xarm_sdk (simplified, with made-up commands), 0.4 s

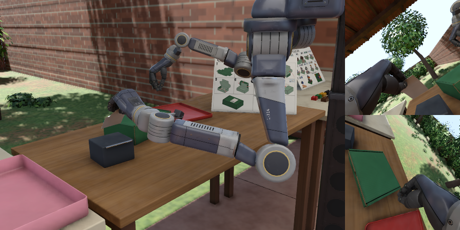R 655 -184 952, 0 0 -100, 87 50 0, 0, tips 14 43 124, 21 52 126, 4 51 125, -12 51 122, -28 53 109. L 528 264 980, 81 -35 -47, -43 19 -88, 0, tips 15 -40 124, 20 -51 125, 4 -51 125, -13 -47 122, -27 -49 109. Base. Camera -116 1090 1255, 46 -84 -28, -88 -48 -3
right.set_servo_cartesian([654.7, -183.8, 951.5, -179.7, -0.1, 119.8])
right.set_gripper_position(0)
right.move_thumb(14.5, 42.5, 124.0)
right.move_index(21.3, 52.2, 125.9)
right.move_middle(4.3, 50.8, 124.9)
right.move_ring(-12.4, 50.9, 121.6)
right.move_little(-27.9, 53.1, 109.2)
left.set_servo_cartesian([527.6, 264.5, 980.5, -118.0, 0.3, -113.4])
left.set_gripper_position(0)
left.move_thumb(14.9, -40.4, 123.8)
left.move_index(20.4, -51.0, 125.4)
left.move_middle(3.8, -50.7, 125.4)
left.move_ring(-12.7, -47.1, 121.7)
left.move_little(-27.4, -48.8, 109.3)
base.move(0.0, 0.0, 0.0)

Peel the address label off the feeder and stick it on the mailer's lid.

right.set_servo_cartesian([654.8, -184.4, 951.4, -179.7, -0.1, 119.8])
right.move_thumb(15.5, 46.4, 122.6)
right.move_index(21.5, 49.0, 124.8)
right.move_middle(4.2, 49.8, 124.1)
right.move_ring(-12.4, 51.2, 121.6)
right.move_little(-27.8, 53.4, 109.2)
left.set_servo_cartesian([543.5, 195.9, 980.3, -116.1, 0.5, -110.3])
left.move_thumb(16.8, -55.3, 118.3)
left.move_index(19.8, -41.0, 121.4)
left.move_middle(4.7, -45.4, 122.5)
left.move_ring(-12.7, -47.0, 121.7)
left.move_little(-27.2, -48.4, 109.2)
